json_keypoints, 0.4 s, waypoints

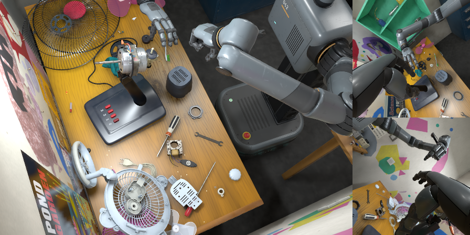R 580 -112 322, 14 63 -76, -29 76 58, 96, tips 16 -24 117, 31 119 114, 6 123 114, -20 122 111. L 505 72 487, 14 3 -99, -23 97 0, 17, tips 17 -23 124, 26 -69 125, 6 -44 74, -13 -40 67. Base. Camera 808 585 1384, -16 -35 -93, -94 33 4
{"right": {"points": [563.5, -188.2, 413.3, 596.9, -156.5, 288.3, 562.7, -68.2, 355.3], "thumb": [16.5, -24.1, 116.9], "index": [30.6, 119.1, 114.5], "middle": [5.6, 122.8, 113.5], "ring": [-19.6, 122.2, 111.3]}, "left": {"points": [489.0, 68.0, 606.3, 501.2, 89.8, 487.4, 509.6, 54.0, 487.4], "thumb": [17.0, -23.5, 123.7], "index": [25.5, -69.4, 125.2], "middle": [5.6, -44.1, 74.4], "ring": [-13.1, -40.3, 66.6]}, "base": [0.0, 0.0, 0.000]}

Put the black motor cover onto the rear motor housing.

{"right": {"points": [557.1, -120.7, 341.6, 574.9, -140.4, 211.0, 534.9, -35.8, 241.2], "thumb": [16.6, -29.0, 114.5], "index": [30.9, 121.0, 114.1], "middle": [5.6, 122.0, 115.4], "ring": [-20.0, 122.2, 111.5]}, "left": {"points": [489.4, 68.4, 606.2, 501.5, 90.2, 487.3, 510.0, 54.3, 487.3], "thumb": [17.1, -23.6, 123.7], "index": [26.0, -69.3, 125.3], "middle": [5.6, -44.1, 74.5], "ring": [-13.3, -40.2, 65.8]}}
